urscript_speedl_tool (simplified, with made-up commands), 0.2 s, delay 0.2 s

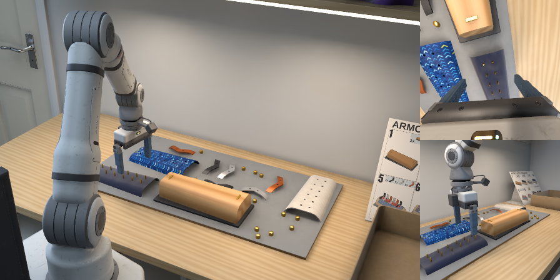R -223 805 1356, 0 100 -1, -59 0 -81, 110. Camera 896, 1 47 88, 100 -1 0

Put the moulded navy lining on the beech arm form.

speedl(in_tool([-0.011, 0.007, 0.035, -0.01, -0.01, -0.06]), a=5)
rq_move(0)
